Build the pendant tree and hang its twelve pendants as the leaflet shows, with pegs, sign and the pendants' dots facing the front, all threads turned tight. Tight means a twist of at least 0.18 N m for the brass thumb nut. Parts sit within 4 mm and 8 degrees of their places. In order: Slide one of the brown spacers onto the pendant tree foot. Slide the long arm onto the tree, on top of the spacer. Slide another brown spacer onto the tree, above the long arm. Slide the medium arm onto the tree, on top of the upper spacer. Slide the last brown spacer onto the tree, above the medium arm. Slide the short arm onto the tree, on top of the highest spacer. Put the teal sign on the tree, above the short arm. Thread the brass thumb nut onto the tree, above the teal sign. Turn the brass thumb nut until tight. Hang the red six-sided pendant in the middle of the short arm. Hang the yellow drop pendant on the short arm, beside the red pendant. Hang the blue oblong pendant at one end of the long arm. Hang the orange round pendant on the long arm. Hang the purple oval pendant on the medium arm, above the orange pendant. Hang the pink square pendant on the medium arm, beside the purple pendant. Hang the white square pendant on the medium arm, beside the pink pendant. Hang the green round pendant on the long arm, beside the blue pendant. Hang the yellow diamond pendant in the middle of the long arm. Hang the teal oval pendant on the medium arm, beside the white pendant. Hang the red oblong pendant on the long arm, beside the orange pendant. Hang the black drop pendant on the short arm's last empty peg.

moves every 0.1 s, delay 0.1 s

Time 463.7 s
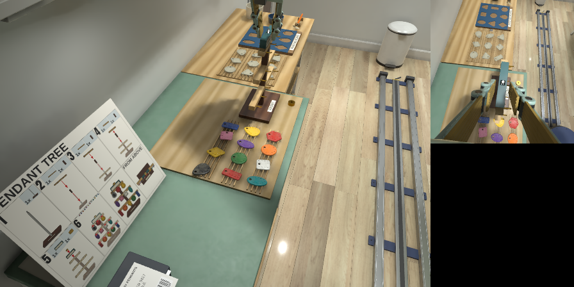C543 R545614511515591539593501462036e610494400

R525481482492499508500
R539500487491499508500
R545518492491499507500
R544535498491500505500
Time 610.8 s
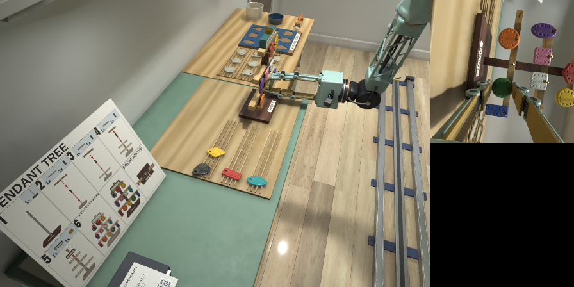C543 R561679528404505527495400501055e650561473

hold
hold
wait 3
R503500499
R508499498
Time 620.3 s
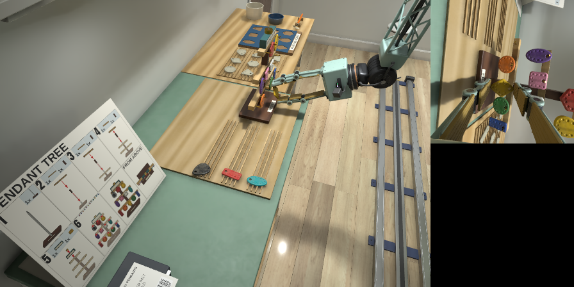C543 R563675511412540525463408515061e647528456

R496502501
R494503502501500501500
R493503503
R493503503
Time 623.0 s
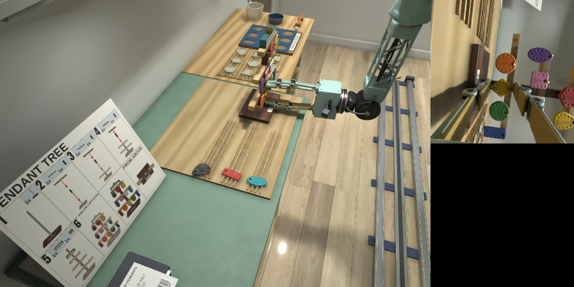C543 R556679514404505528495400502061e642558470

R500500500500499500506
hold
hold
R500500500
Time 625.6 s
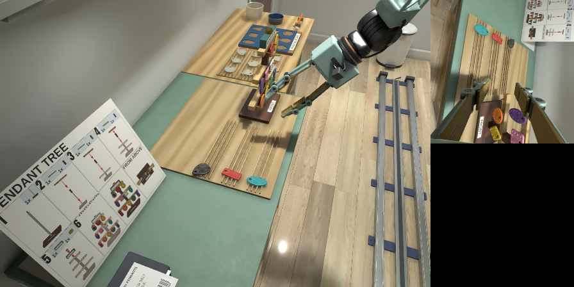C543 R551657463437577501426439528068e634489411

R479513457496496483500
R481515459497496484500
R482516461497497485500
R483517461497497485500
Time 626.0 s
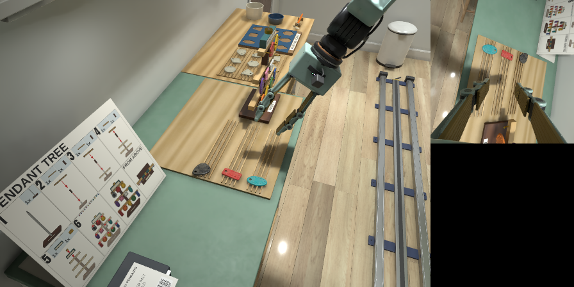C543 R543663446455589495413458527068e622488401

R485519461497498485500
R487520462498498485500
R489521463499498485500
R490523464499498485500
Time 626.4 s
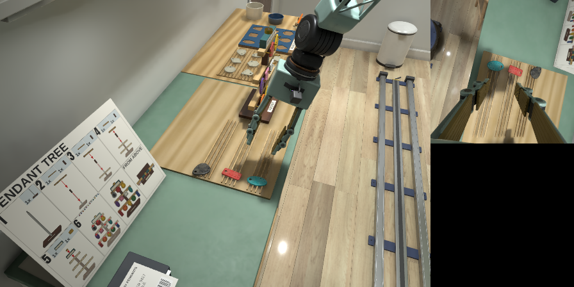C543 R538671430475597492406478525068e608491393

R492524468500498484500
R494522475500499485500
R496517485500499488500
R499510494500500493500
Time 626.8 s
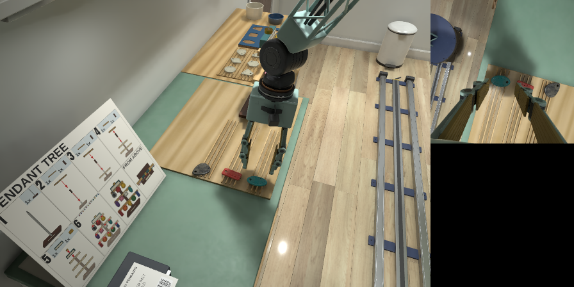C543 R535680420495600492403497523068e594498388

hold
R500501499
hold
hold
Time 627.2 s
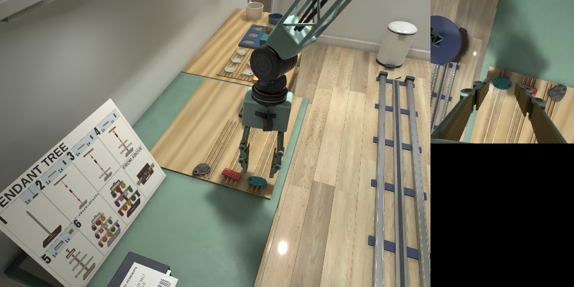C543 R535681419498600492403500523068e592500388

R500504500
R500509500
R499517499
R500521499
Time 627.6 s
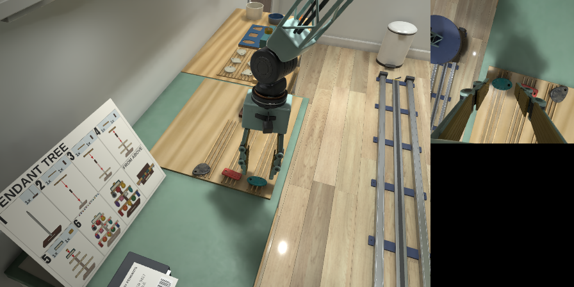C543 R535684419498600492403500523068e590502389

R500521498
R500516499500500500500
R500510499
R500506500
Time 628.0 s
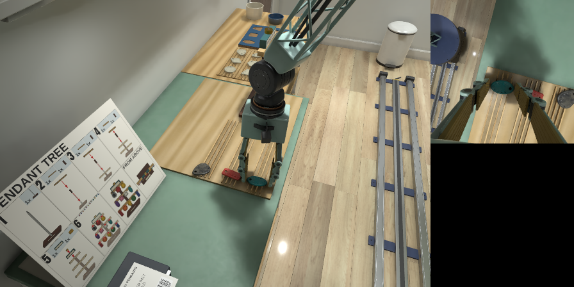C543 R535691419498600491403500523068e587506392

R500502500
hold
hold
R500500500500500500491
hold
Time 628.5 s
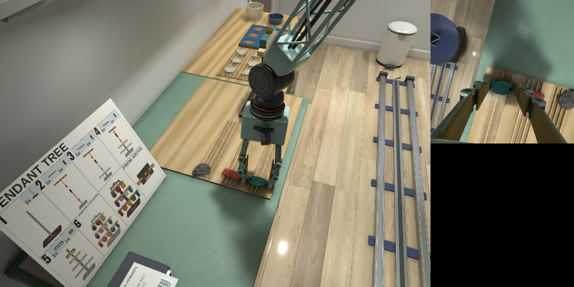C543 R535692419498600492403500523066e586506392

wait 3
R500500500500500500495
hold
hold
R500496500
R500491501
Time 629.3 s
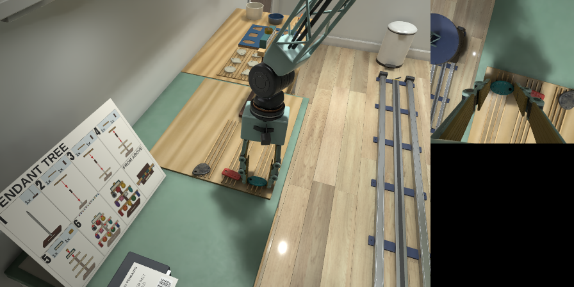C543 R535692419498600492403500523062e587506392

R501482504500500502500
R503475509501501505500
R508471520502501510500
R512470531503502513500
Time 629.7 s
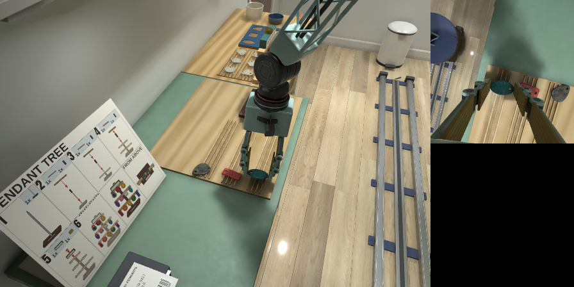C543 R536682423491599494403493524062e595499391

R515475541503502514500
R517479546503502513500
R519482548503501512500
R519483547504501511500
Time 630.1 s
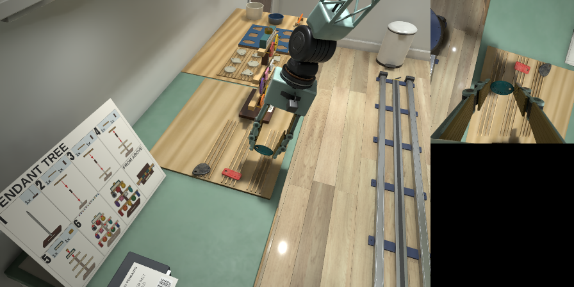C543 R543673440472596498407474525062e611492398

R520484547504502511500
R520486547504502511500
R521486548504502511500
R521485549505502512500
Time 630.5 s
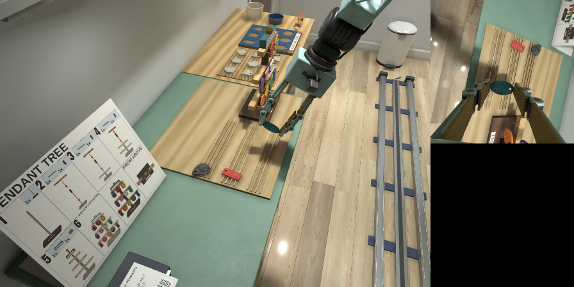C543 R551667460458591503413459526062e624490407

R522484551505502513500
R523485553505502513500
R522486554504502513500
R521487553505502513500
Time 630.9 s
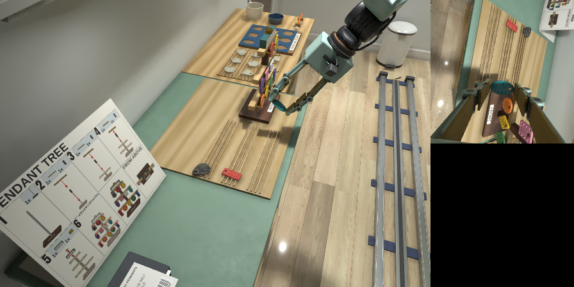C543 R560661481443582508422443525062e638492417

R520487553505503513500
R520487554505503513500
R519489555505503512500
R517489556505502513500
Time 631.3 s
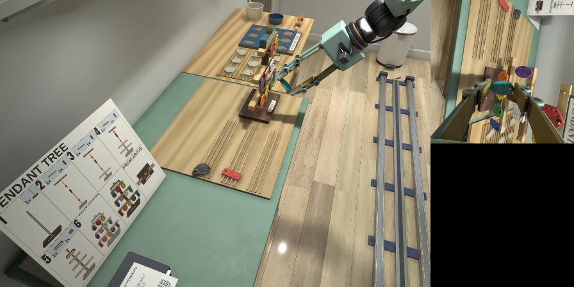C543 R569656503430570515434429524062e649498429

R515490554505503514500
R512492554506503515500
R508496549507503516500
R501500540507503516500
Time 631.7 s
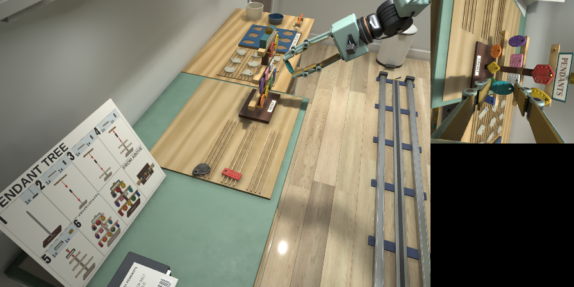C543 R574652525419555520449416520062e658509443

R496502527506503514500
R493503514504502510500
R494503504503502506500
R496503500501501503500
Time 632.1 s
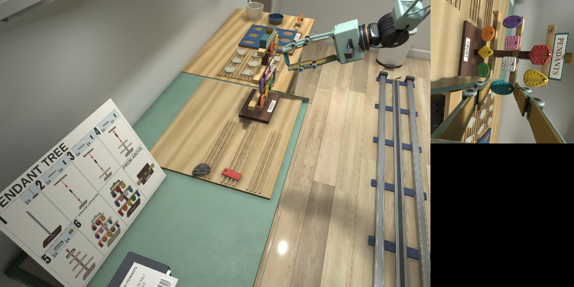C543 R573653533412541525462409515062e659518451

hold
hold
hold
hold
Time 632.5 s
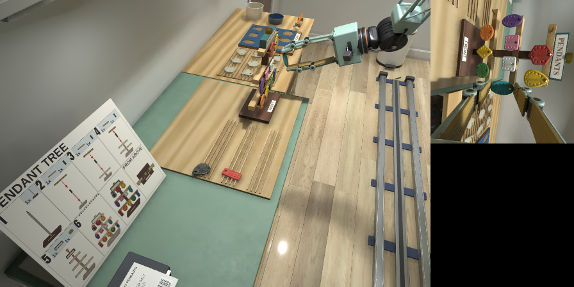C543 R572653533412540526463408515062e659518451

R499500499
R498500499
hold
hold
hold
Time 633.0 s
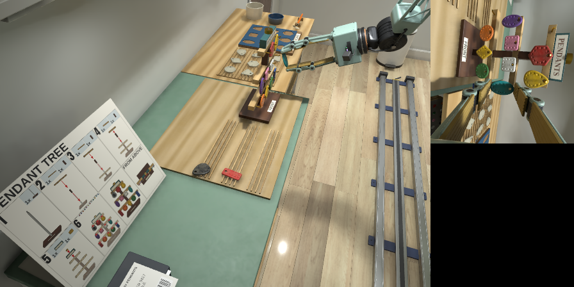C543 R572653533412540526463408515062e659518451

R498501500
R496502501
R494503501499501501500
R493503501
R493503502
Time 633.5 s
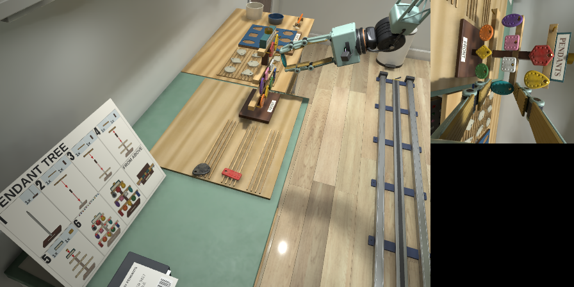C543 R570654533412540526464408516062e657520452

R494504502501500501500
R495504502502500505500
R496504502503500509500
R497504502505500512500
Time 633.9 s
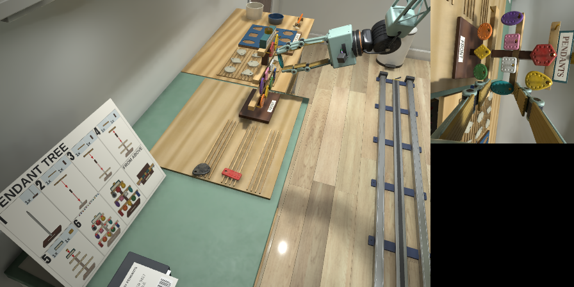C543 R568656534411536527467407515062e656524455

R497504501505500514500
R496504501506500515500
R496504502505500514500
R496503502504500512500
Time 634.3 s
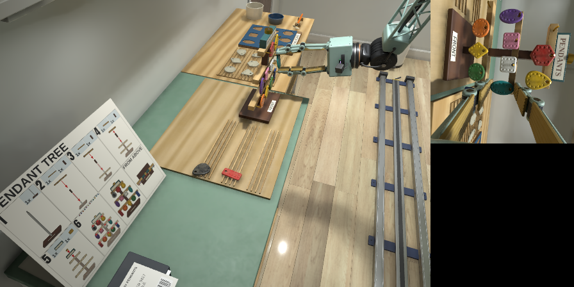C543 R566657535406518529483402508062e656536463

R495502502503500509500
R495501502503500506500
R496500501
hold
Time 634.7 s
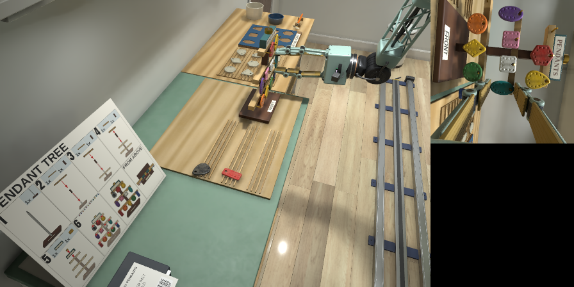C543 R564658535404507529494400504062e655543466

R499500500
hold
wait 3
R501500501
hold
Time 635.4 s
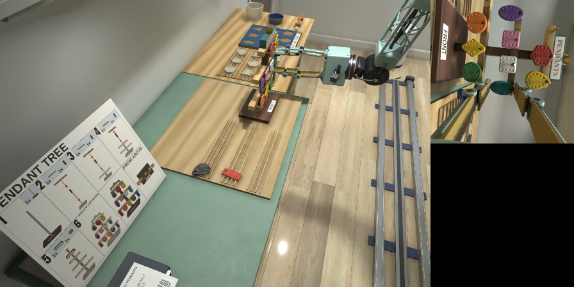C543 R564658535405506529494400504062e654543466

hold
hold
R500500499500500501510
R500500500500500501507
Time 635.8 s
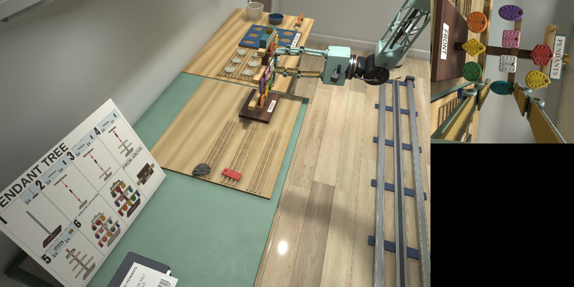C543 R564658536404506529495400504062e655544466

R500500500500500500500
hold
hold
hold
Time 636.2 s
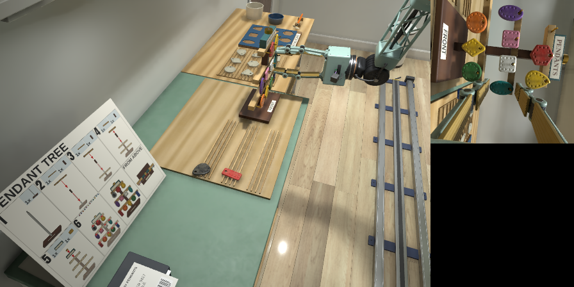C543 R564658536404506529495400504069e655544466

hold
hold
hold
R504500499
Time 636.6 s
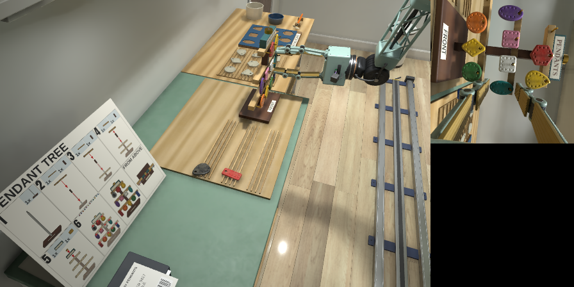C543 R564658536404506529495400504069e655544466

R508500497
R515499493498499498500
R519499487497499495503
R518500476494498490500
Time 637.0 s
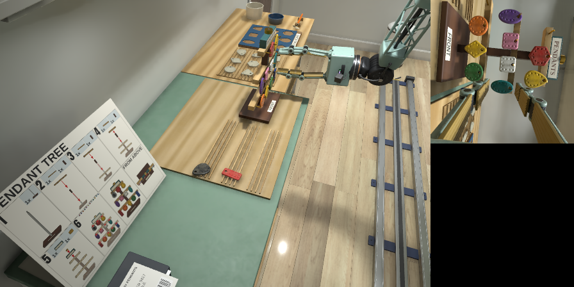C543 R570658533405509528492400506069e658540465

R511502467492497487500
R501503456490496484500
R495504449489496483500
R489504444489496482500
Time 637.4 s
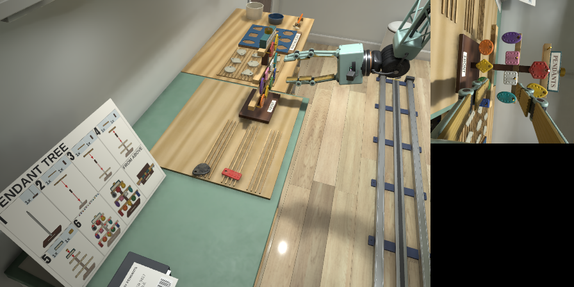C543 R571659516407530523474405517072e658523455

R486505444489496482500
R481506444489496481500
R478507445489496481500
R474507447489496481500
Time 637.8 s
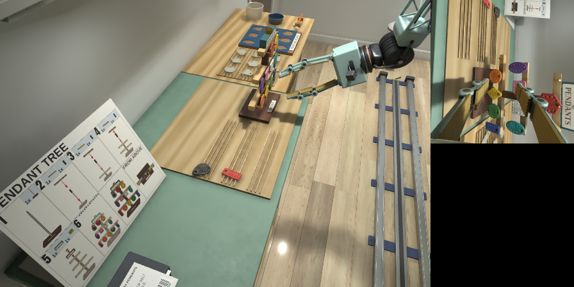C543 R565661494417553514452417529072e649507439

R472508449489497481500
R469508451490497481500
R467509452491497482500
R466510457491498483500
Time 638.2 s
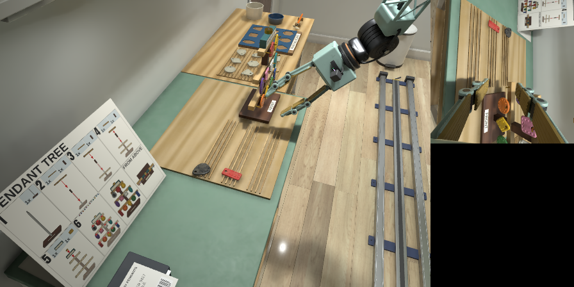C543 R552664474432573503433436537072e635498423

R467510459492499484500
R468510460493499485500
R468511461493499486500
R469512463493499487500
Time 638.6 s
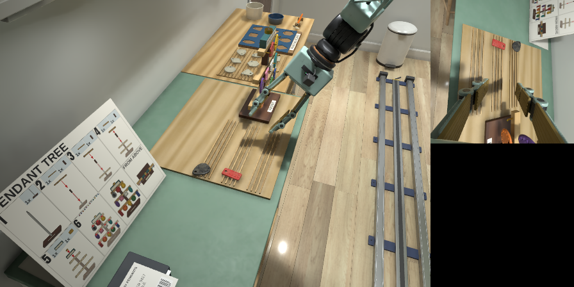C543 R539669457449586494421456542072e620496412

R469513462494499487500
R471512462494500487500
R471514463494500487500
R472515463494500487500
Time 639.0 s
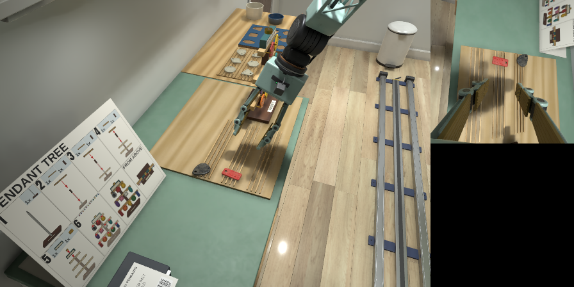C543 R526674442466593487414475545072e605500404

R474516465493499486500
R477516469493499485500
R484513479495500488500
R492509487497500492500
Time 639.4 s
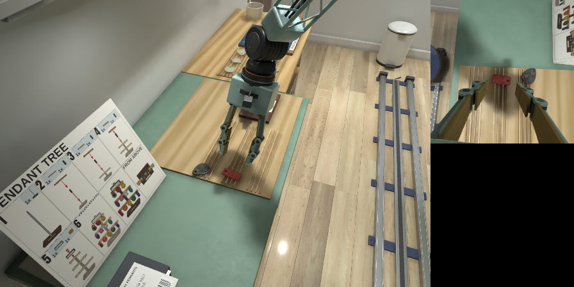C543 R517680430485597479411497545072e590509400

R499503495498500497500
R499502499
hold
hold
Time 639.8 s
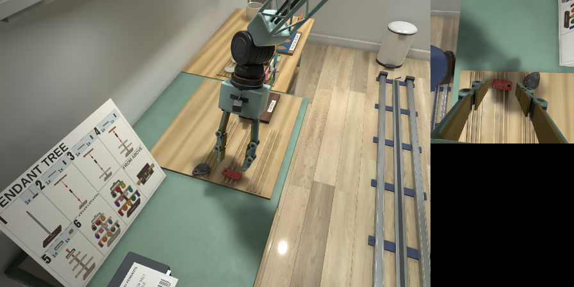C543 R516681428488597477411500545072e588511400

R500504499
R499509498
R498516497
R497520496
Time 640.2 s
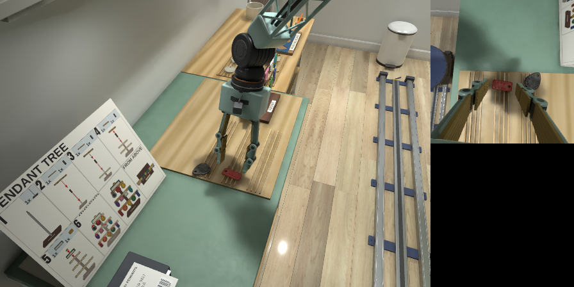C543 R516685428488597477411500545072e586512401

R498519496
R498516496
R499510498
R499506499
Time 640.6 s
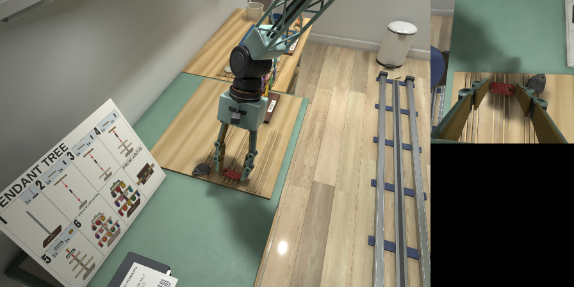C543 R515691426488597477411500545072e583516402

hold
hold
R500500500500501500484
hold
hold
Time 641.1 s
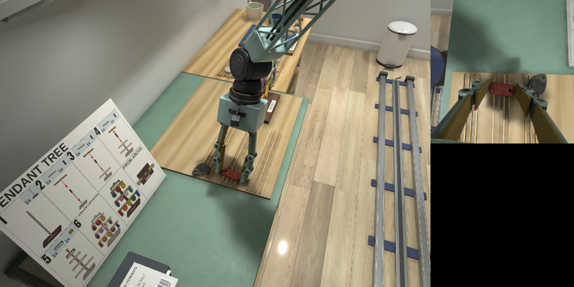C543 R515692426488597477411500546072e583517402

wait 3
R500500500500500500495
hold
hold
R500496500
R501491501
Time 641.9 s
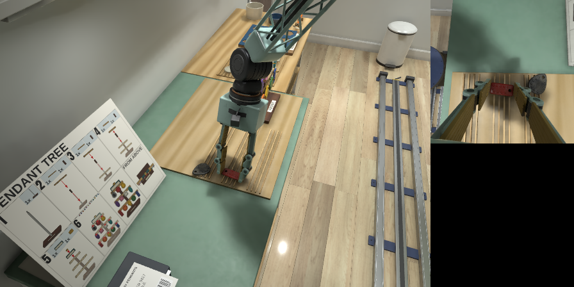C543 R515692426488597477411500546060e583516402

R503482505500499502500
R506475509500498505500
R513470517500498511500
R520470524501498515500
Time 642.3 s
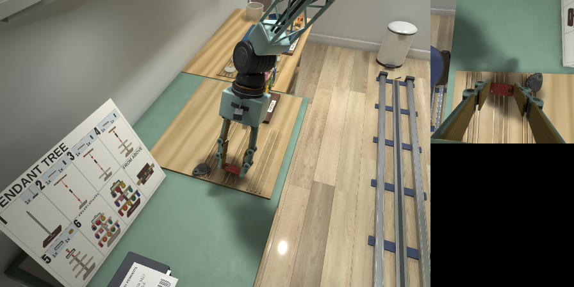C543 R517684429484596477411495544060e591509402

R526475531502498517500
R529479534502497517500
R531483535503498516500
R532485537504498516500
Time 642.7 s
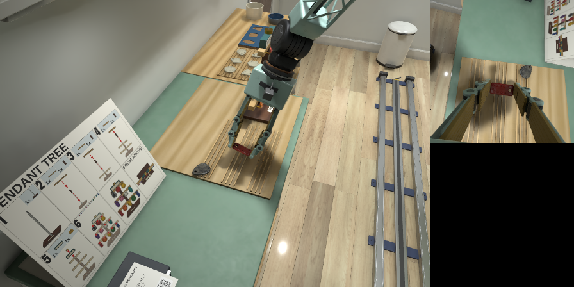C543 R527674441462590480413473541060e609501409

R532488536505499516500
R530492536506499515500
R529493535506499515500
R529496534507500515500
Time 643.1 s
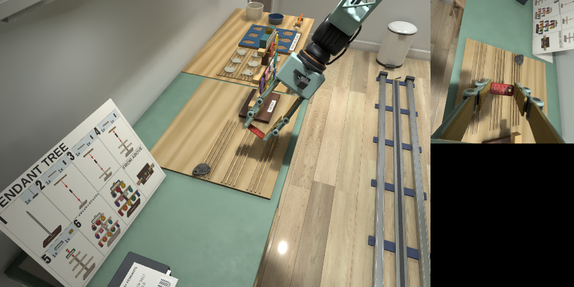C543 R540669456443581485421451537060e624500419

R528499534508500516500
R525503533509501517500
R522506532510501518500
R516509528511502518500
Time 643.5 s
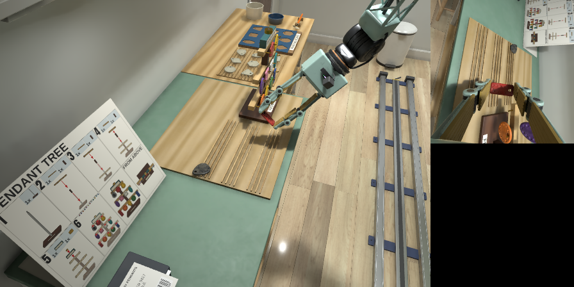C543 R551669469426567494435431530060e636506433

R510510523511502518500
R501511518511502517500
R495511514510502515500
R491509508508501512500
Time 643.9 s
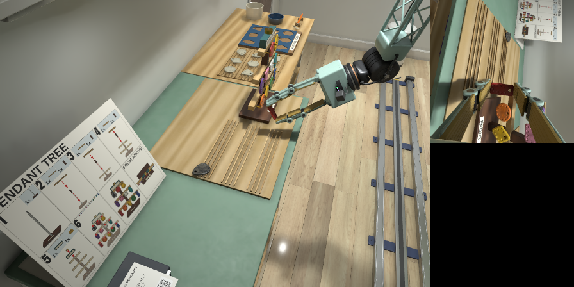C543 R555673479412548505454414519060e640520447

R492506504505501508500
R495503502
R498501500500500502500
hold
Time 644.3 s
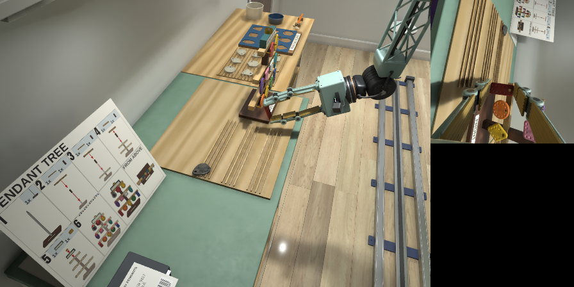C543 R552675481408539509462408514060e638527451

R500500499500500500500
hold
hold
R498500501
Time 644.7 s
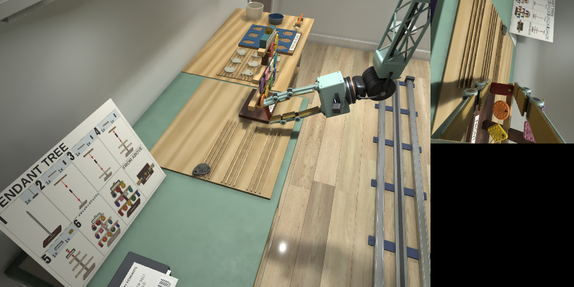C543 R552675481408539509463408514060e638527451

R496501501
R493503502
R493504502
R493504502
